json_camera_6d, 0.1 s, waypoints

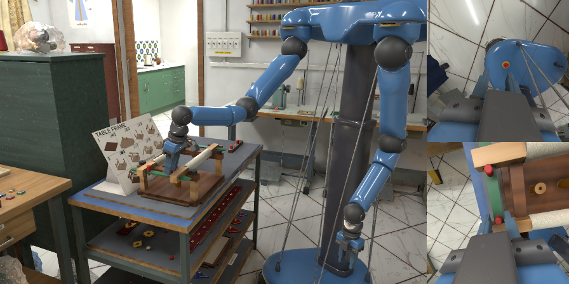R -166 104 1261, -24 89 39, 39 -28 88, 31. L 542 487 1331, 0 95 30, -60 -24 76, 38. Base. Camera 1436, 0 -95 -30
{"right": {"position": [-0.166, 0.104, 1.261], "rotation": [-0.888, -0.363, 0.281, 0.392, -0.280, 0.876], "gripper": 0.031}, "left": {"position": [0.542, 0.487, 1.331], "rotation": [-0.799, 0.182, -0.573, -0.601, -0.244, 0.761], "gripper": 0.038}, "base": [0.000, 0.000, 0.000]}

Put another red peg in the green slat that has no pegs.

{"right": {"position": [-0.166, 0.104, 1.261], "rotation": [-0.885, -0.367, 0.286, 0.399, -0.280, 0.873], "gripper": 0.031}, "left": {"position": [0.542, 0.487, 1.331], "rotation": [-0.799, 0.182, -0.573, -0.601, -0.244, 0.761], "gripper": 0.038}, "base": [0.000, 0.000, 0.001]}
